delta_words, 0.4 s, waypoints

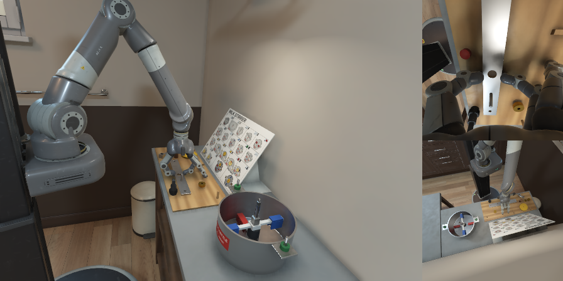R -97 507 880, 0 100 0, 95 0 31, 32, tips 0 -29 158, 30 110 168, 0 26 160, -30 110 168. Camera 525, 3 36 93, 100 -9 0

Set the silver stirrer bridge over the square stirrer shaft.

R left 1 up 10 tipaway 0 close 15t500507497i500490506m500490496r500490506
